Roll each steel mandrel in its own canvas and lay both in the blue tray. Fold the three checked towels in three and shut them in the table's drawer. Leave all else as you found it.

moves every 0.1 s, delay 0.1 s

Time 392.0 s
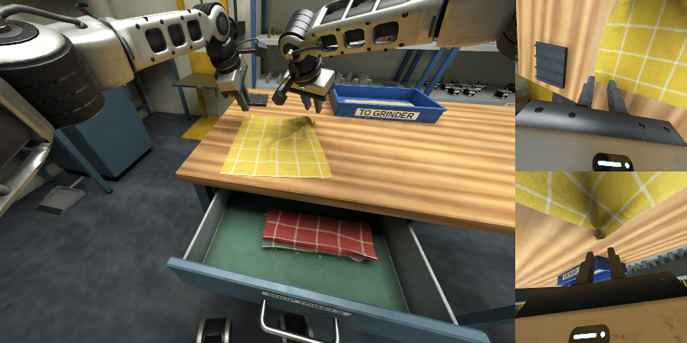C542 R542551374540581543427500568025e569496298 L492552382528590534485539409024e442512301 E497543

R496493496496496502500 L491495492497500501500
R495497496496495502500 L488499490496499502500
R494499495495493502500 L488500487495498503500
R492499494494491503500 L487500484495497503497
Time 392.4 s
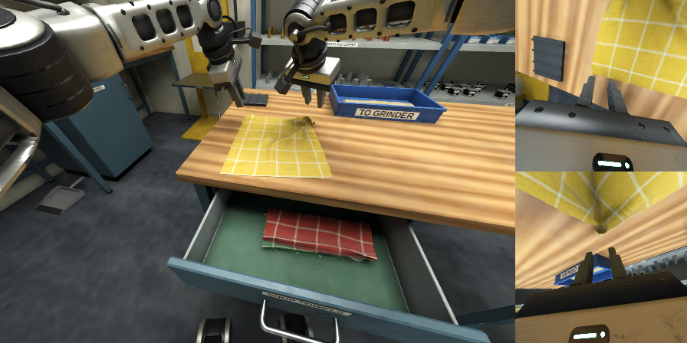C542 R541547372536584541423501564028e571494297 L488549379526592530485534407024e439510300 E497543

R490499494493489503500 L485500482495496503500
R488500494493487502500 L483500480494495504500e482490493
R488500494492486502503 L482501478493495504500e482489492
R487500493492485503504 L482500475493495504496
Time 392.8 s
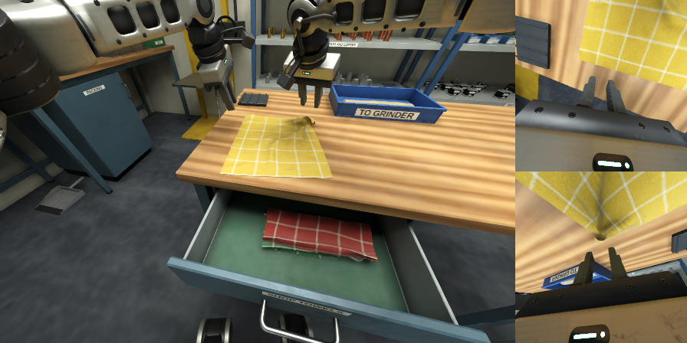C542 R537547370526589538414504550028e573495297 L481549372520595524489526404021e432507298 E497543

R487500493493484503500 L482500475493494505500
R486500492493483502500 L483500474494494505500
R487500492493483502500 L483501473494495505500
R487500492493483502500 L483500473494495505496
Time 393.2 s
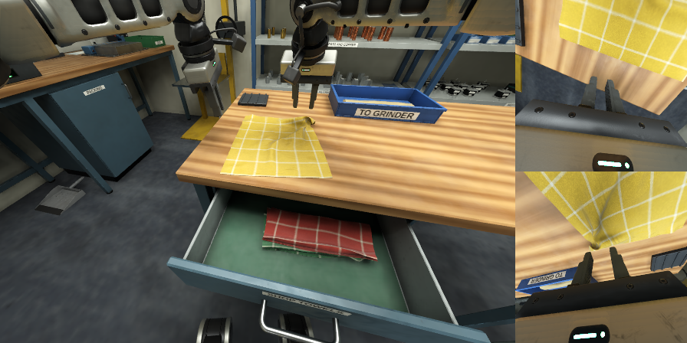C542 R530547366513594532403505525032e574496298 L473550359511598515496516401017e422503294 E497543

R489500493494483502500 L485500474493495505500
R490500493495482502503 L486500475493496504500e488492491
R491500493496483501500 L488500475494497504500
R492500492496484500504 L490500476495497503497
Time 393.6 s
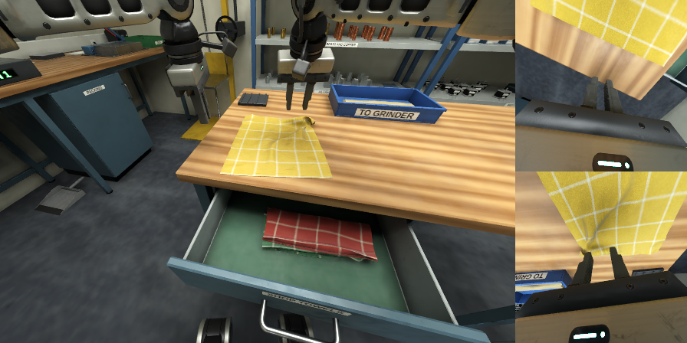C542 R526547363503597525400503498035e575498298 L466550348504600506502506400013e416500290 E497543

R494500492496484499500 L492500478495498502500
R497500493496485499500 L493500479494499502500
R499500493497485498500 L497500480494500502500
R500501492497485498500 L499501480495500501500
